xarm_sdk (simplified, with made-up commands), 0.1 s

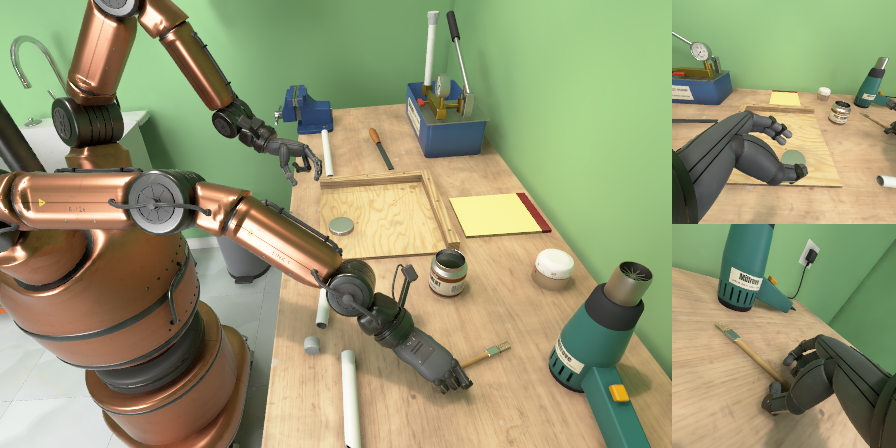R 759 -362 6, 42 9 -90, 53 -83 16, 17, tips 14 18 91, 14 59 92, 5 37 63, -8 34 55. L 530 37 142, 29 -73 -61, -93 -37 0, 39, tips 12 -13 105, 20 -65 106, 5 -65 106, -9 -34 55. Camera 612 -668 573, -3 78 -63, 100 -3 -7
right.set_servo_cartesian([759.3, -362.3, 6.5, 169.7, -23.5, 37.0])
right.set_gripper_position(181)
right.move_thumb(14.1, 18.0, 90.6)
right.move_index(14.0, 58.8, 91.6)
right.move_middle(5.3, 36.6, 62.5)
right.move_ring(-8.2, 33.9, 55.0)
left.set_servo_cartesian([530.1, 36.9, 141.8, -179.9, -52.1, -68.5])
left.set_gripper_position(409)
left.move_thumb(12.2, -13.3, 104.7)
left.move_index(20.3, -64.5, 105.6)
left.move_middle(5.3, -64.9, 105.9)
left.move_ring(-8.7, -33.9, 55.2)

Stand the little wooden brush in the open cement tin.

right.set_servo_cartesian([759.6, -362.3, -0.1, 169.7, -23.6, 37.0])
right.set_gripper_position(155)
right.move_thumb(14.1, 19.0, 89.6)
right.move_index(15.0, 55.8, 90.5)
right.move_middle(5.3, 36.6, 61.5)
right.move_ring(-8.2, 34.1, 55.2)
left.set_servo_cartesian([530.0, 37.0, 141.8, -179.9, -52.1, -68.5])
left.set_gripper_position(412)
left.move_thumb(12.2, -13.4, 104.7)
left.move_index(20.3, -64.4, 105.5)
left.move_middle(5.3, -65.1, 105.9)
left.move_ring(-8.7, -33.9, 55.3)
